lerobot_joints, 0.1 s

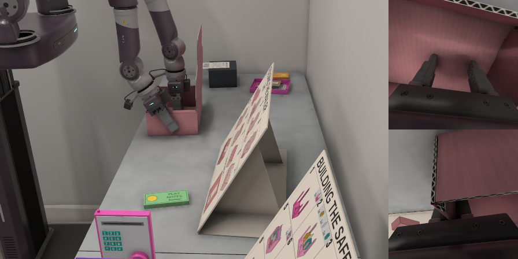R joints -17 52 45 84 19 -31 -2, 472 -105 34, 51 -2 -86, 1 100 -2, 14. L joints -18 78 -1 85 0 17 18, 473 52 15, 1 0 -100, 0 100 0, 61. Torso joints 810. Base. Camera 647 -1506 666, -7 91 -42, 100 5 -5
{"right_j1.pos": -16.8, "right_j2.pos": 52.0, "right_j3.pos": 44.9, "right_j4.pos": 83.6, "right_j5.pos": 19.3, "right_j6.pos": -31.3, "right_j7.pos": -2.2, "right_grip.pos": 15, "left_j1.pos": -18.3, "left_j2.pos": 78.2, "left_j3.pos": -0.6, "left_j4.pos": 84.6, "left_j5.pos": -0.2, "left_j6.pos": 17.5, "left_j7.pos": 18.2, "left_grip.pos": 64, "t1.pos": 809.9, "forward.pos": 0.0, "left.pos": 0.0, "turn_left.pos": 0.0}

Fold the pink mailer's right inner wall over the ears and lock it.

{"right_j1.pos": -17.6, "right_j2.pos": 54.5, "right_j3.pos": 44.1, "right_j4.pos": 82.1, "right_j5.pos": 22.6, "right_j6.pos": -31.4, "right_j7.pos": -5.1, "right_grip.pos": 12, "left_j1.pos": -18.2, "left_j2.pos": 78.6, "left_j3.pos": -0.6, "left_j4.pos": 84.2, "left_j5.pos": 0.2, "left_j6.pos": 17.8, "left_j7.pos": 17.8, "left_grip.pos": 65, "t1.pos": 808.9, "forward.pos": 0.0, "left.pos": 0.1, "turn_left.pos": 0.0}
